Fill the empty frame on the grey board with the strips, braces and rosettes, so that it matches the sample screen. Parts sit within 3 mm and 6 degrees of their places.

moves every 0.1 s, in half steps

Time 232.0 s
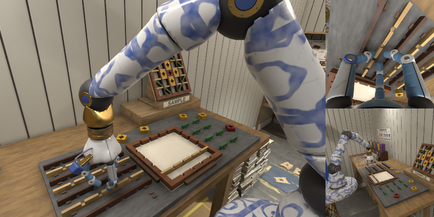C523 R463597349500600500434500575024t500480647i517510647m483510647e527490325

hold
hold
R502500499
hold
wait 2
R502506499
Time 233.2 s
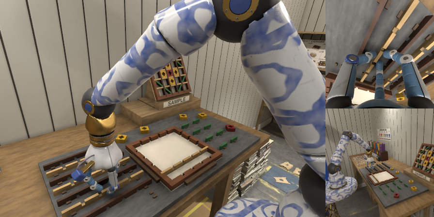C523 R463602349499600500434499575018t500484647i515508647m485509647e526491325

R500504500t500506500i495497500m505498500
Rt500506500i495497500m505498500
R500500500t500501500i495497500m505497500
Rt500500499i495496499m500499499
Ri494496499
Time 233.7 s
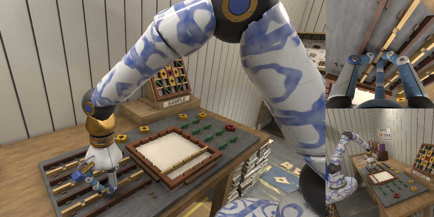C523 R463602349499600500434499575010t500485648i509506647m489507647e525491325

Ri494496499
Ri495496499m499500500
R500496500t500510495i490493493m510494495
R500484500t500519490i481487484m520488487
R502470499t500525485i474483476m527484479
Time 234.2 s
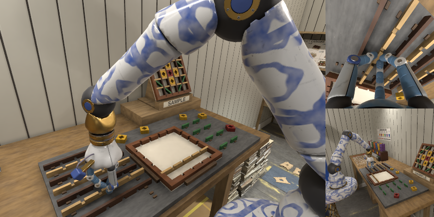C523 R463600349499600500434499575003t500486646i503505645m492505644e526491325

R506460504i477483479m524486481
R513458512i477484479
R531464527499500498500
R552470543
R567480557497500497500
